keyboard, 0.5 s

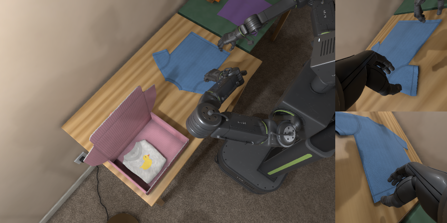R 276 1077 829, 0 100 0, -100 0 2, 35, tips 12 15 104, 18 63 106, 4 63 105, -10 64 102, -23 65 92. L 189 1025 597, 0 100 0, 59 0 -81, 35, tips 13 -16 105, 18 -63 105, 4 -63 105, -10 -64 102, -23 -66 92. Base. Camera 1116, -4 92 40, 100 4 0

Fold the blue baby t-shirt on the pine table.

R> a2 f11 s4 L> f33 w1 k1
